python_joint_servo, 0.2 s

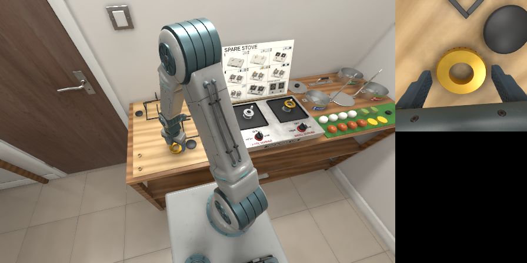R joints -19 32 4 129 -6 19 68, 417 147 36, 0 0 -100, -65 -76 0, 82. Torso joints 546. Base. Head -14 54. Camera -5 133 727, 57 -14 -81, -24 -97 0
arm.servo_j([-0.332, 0.563, 0.065, 2.248, -0.100, 0.330, 1.191])
arm.gripper.move(0.082)
torso.move(0.546)
base.move(0.000, 0.000, 0.000)
head.move(-0.237, 0.948)

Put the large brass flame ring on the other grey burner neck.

arm.servo_j([-0.338, 0.597, 0.056, 2.245, -0.101, 0.298, 1.195])
